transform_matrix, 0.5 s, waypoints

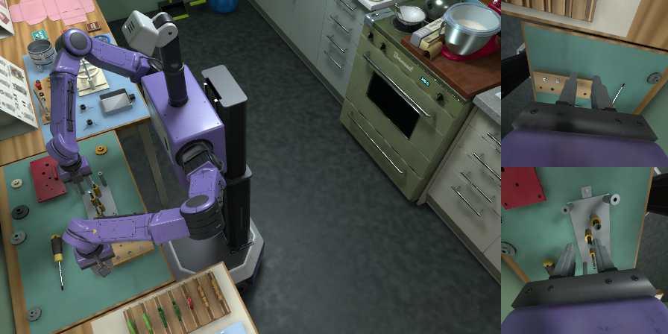R 431 -8 121, 0 0 -100, -100 0 0, 37. L 440 330 140, 0 0 -100, 100 0 0, 29. Base. Camera 289 988 1309, -28 -54 -79, -90 44 1
right matrix: 0.000 -1.000 0.003 0.431 -1.000 0.000 0.002 -0.008 -0.002 -0.003 -1.000 0.121; gripper: 0.037
left matrix: 0.002 1.000 -0.004 0.440 1.000 -0.002 0.001 0.330 0.001 -0.004 -1.000 0.140; gripper: 0.029
base: 0.000 0.000 0.000

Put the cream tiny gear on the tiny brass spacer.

right matrix: 0.000 -1.000 -0.001 0.577 -1.000 0.000 0.000 -0.144 0.000 0.001 -1.000 0.092
left matrix: 0.002 1.000 -0.005 0.441 1.000 -0.002 0.001 0.330 0.001 -0.005 -1.000 0.140
